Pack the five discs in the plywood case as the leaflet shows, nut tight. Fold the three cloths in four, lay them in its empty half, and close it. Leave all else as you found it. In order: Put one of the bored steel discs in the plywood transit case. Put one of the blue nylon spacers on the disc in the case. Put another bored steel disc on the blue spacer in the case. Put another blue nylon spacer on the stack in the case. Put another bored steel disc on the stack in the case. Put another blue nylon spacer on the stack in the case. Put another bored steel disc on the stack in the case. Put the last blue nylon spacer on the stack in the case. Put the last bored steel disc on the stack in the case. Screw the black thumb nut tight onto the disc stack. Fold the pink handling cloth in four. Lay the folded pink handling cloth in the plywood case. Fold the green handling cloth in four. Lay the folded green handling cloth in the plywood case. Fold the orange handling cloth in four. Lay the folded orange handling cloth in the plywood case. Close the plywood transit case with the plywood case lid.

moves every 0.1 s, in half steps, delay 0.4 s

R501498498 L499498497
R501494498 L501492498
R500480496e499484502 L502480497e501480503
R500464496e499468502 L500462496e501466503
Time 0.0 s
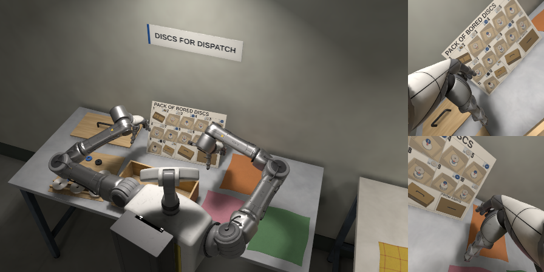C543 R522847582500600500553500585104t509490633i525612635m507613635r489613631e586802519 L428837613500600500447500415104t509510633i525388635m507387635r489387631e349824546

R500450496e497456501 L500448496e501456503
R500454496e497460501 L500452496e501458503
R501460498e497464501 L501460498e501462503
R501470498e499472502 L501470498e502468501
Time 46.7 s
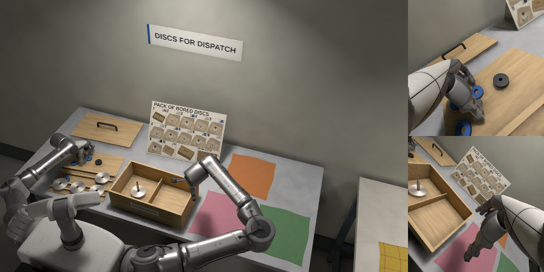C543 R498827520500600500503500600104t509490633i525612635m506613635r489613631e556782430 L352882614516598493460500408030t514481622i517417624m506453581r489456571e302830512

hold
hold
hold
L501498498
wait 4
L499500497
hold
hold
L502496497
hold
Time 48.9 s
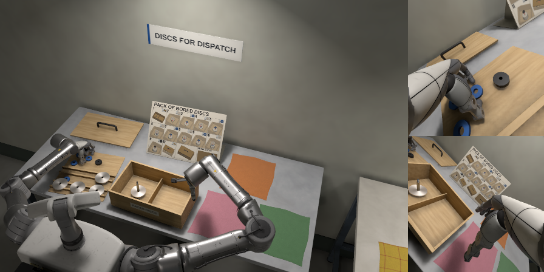C543 R498827520500600500503500600104t509490633i525612635m506613635r489613631e556782430 L352883614516598493460500408030t514481622i517417624m506453581r489456571e303831512

hold
Lt500499500i500502500
Lt501495500i501505500
hold
Li500505500
L501500498t500497500i500505500
Lt500497500i500505500
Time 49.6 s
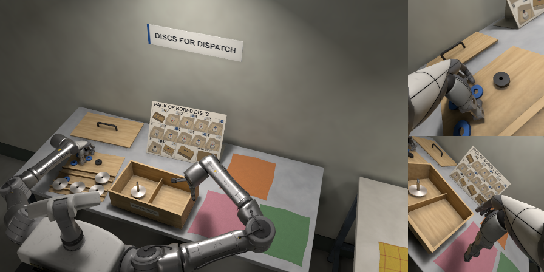C543 R498827520500600500503500600104t509490633i525612635m506613635r489613631e556782430 L352883614516599493460500408027t515480622i517419623m506453581r489456571e303831512

Lt501496500i501505500
L499500497t501496500i501505500
Lt500499500i500501500m500500499
Lt500496499i500504498m500500497r500500497
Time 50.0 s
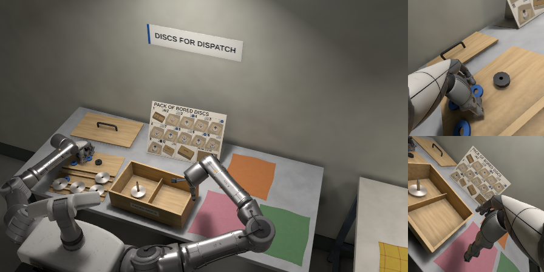C543 R498827520500600500503500600104t509490633i525612635m506613635r489613631e556782430 L352883615516599493460500408020t515475622i517425623m507453581r489456571e303831512

Lt500496499m500500496
Lt500495499i500505499r500500497
Lm500500497r500500497
L501500498m500500497r500500497
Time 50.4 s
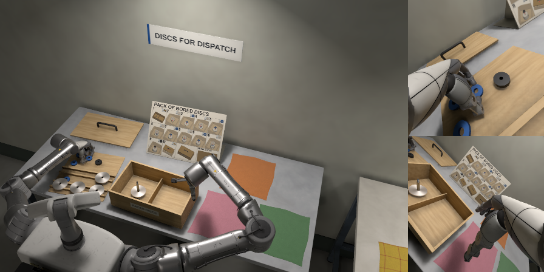C543 R498827520500600500503500600104t509490633i525612635m506613635r489613631e556782430 L352883615516599493460500408018t516474622i518426623m507453579r489456571e303831512

hold
Lt500495499m500500497r500499497
hold
Lt500495499m500500497r500499497
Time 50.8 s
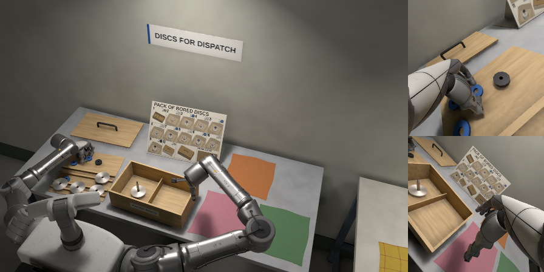C543 R498827520500600500503500600104t509490633i525612635m506613635r489613631e556782430 L352883615516599493460500408017t516474622i518427623m507453575r489456566e303831512

hold
Lt500495499m500499498r500499499
hold
hold
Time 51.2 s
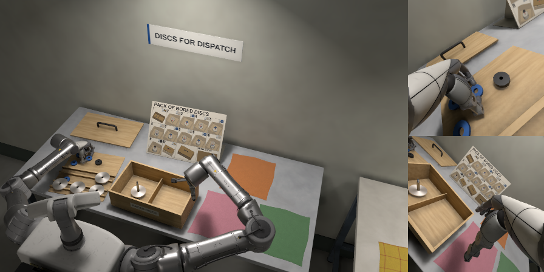C543 R498827520500600500503500600104t509490633i525612635m506613635r489613631e556782430 L352883615516599493460500408017t516474622i518427623m507453571r489455563e303831512

hold
L499496497
L499490497
L501486498
L501482498
L502480497
L499480497
L499482497
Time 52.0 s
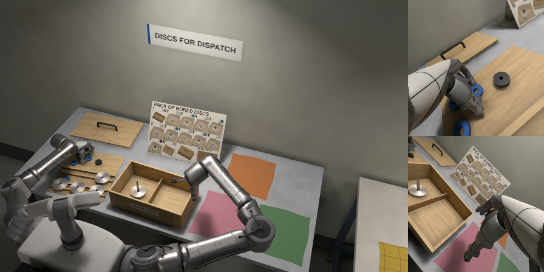C543 R498827520500600500503500600104t509490633i525612635m506613635r489613631e556782430 L352882614516599493460500408018t516474622i517427624m507452570r489454562e303830512

L499486497
hold
L501494498
hold
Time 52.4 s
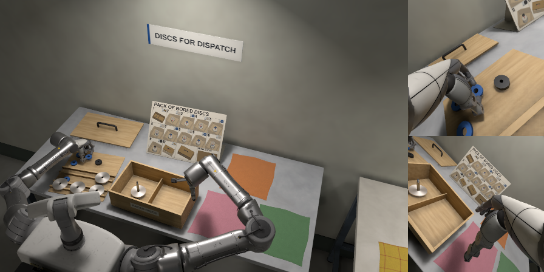C543 R498827520500600500503500600104t509490633i525612635m506613635r489613631e556782430 L352879614516599493460500408018t516474622i517427624m507452570r489454562e302829512

hold
L499498497
L500496496
L507488492
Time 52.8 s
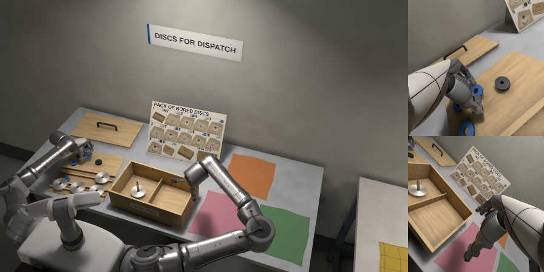C543 R498827520500600500503500600104t509490633i525612635m506613635r489613631e556782430 L352878614516599493460500408018t516474622i517427624m507452570r489454562e302829512

L515474486
L526458478
L536444470
L543438465
L545440461
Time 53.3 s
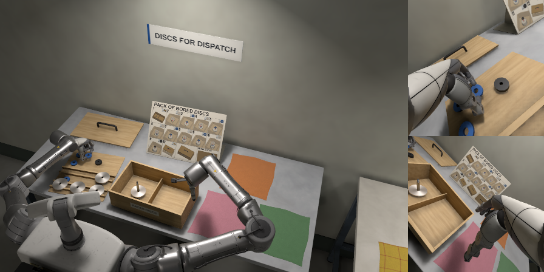C543 R498827520500600500503500600104t509490633i525612635m506613635r489613631e556782430 L354875613516599493460500408018t516474622i517427624m507452570r489454562e301828512

L550446457
L553454452
L556462447
L558468443498502499500
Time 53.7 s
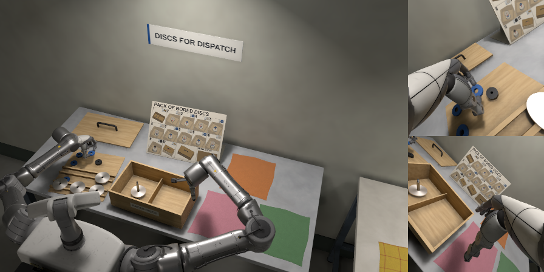C543 R498827520500600500503500600104t509490633i525612635m506613635r489613631e556782430 L362864607516599494460500408018t516474622i517427624m507452570r489454562e299826511

L559472442
L559474442
L559476442
L560476440
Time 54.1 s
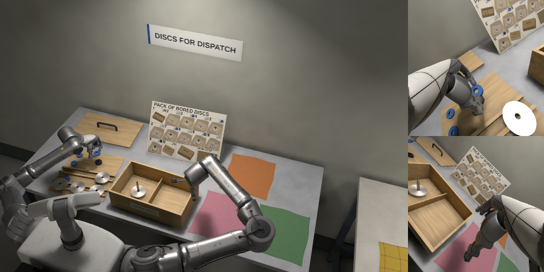C543 R498827520500600500503500600104t509490633i525612635m506613635r489613631e556782430 L374856596516599494460500408018t516474622i517427624m507452570r489454562e298826511

L561480443
L564484445
L566488446
L568492447
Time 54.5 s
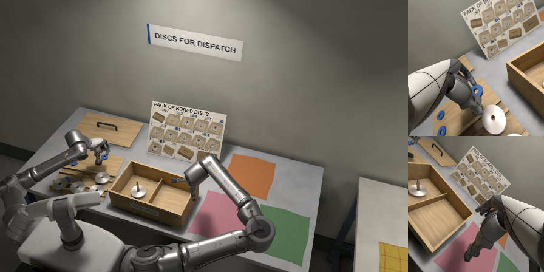C543 R498827520500600500503500600104t509490633i525612635m506613635r489613631e556782430 L387851584516599493460500408018t516474622i517427624m507452570r489454562e301828512

L568496447
L569498448
L569498448t500496500i501505498
L569498448e555512517
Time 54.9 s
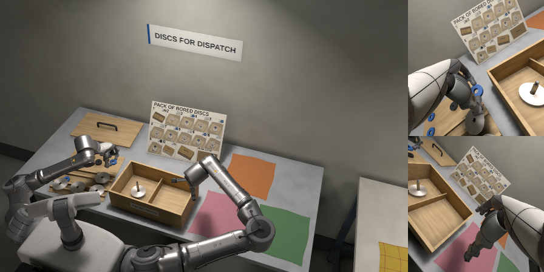C543 R498827520500600500503500600104t509490633i525612635m506613635r489613631e556782430 L401848573516598493460500408018t516474622i517427624m507452570r489454562e308831515

L569498448
L566502450
L553514459
L536528470
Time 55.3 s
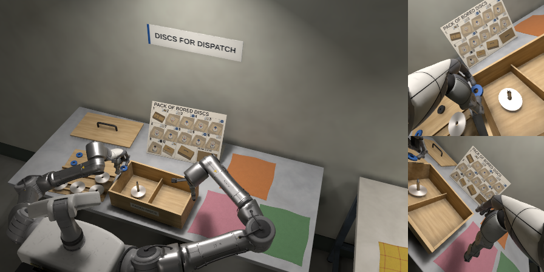C543 R498827520500600500503500600104t509490633i525612635m506613635r489613631e556782430 L416848562516598493460500408018t516474622i518427623m507452570r489454562e319834519

L516534484
L503532495
L498520499
hold
